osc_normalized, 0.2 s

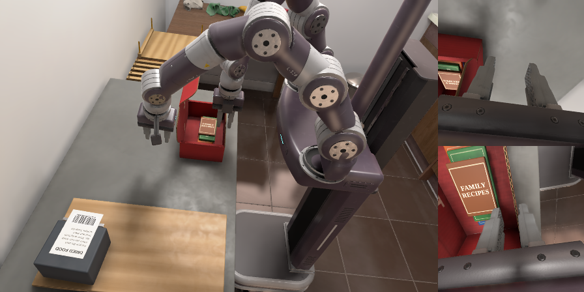R 326 -42 977, 0 -1 -100, -100 0 0, 25. L 522 100 1019, 7 -28 -96, 100 0 7, 45. Base. Camera 378 731 1636, -4 -71 -71, -99 -5 11

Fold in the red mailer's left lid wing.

[0.000, 0.000, 0.000, 0.000, 0.000, 0.000, 0.47, -0.003, -0.017, 0.001, 0.000, 0.000, 0.000, 0.04, 0.000, 0.000, 0.000]
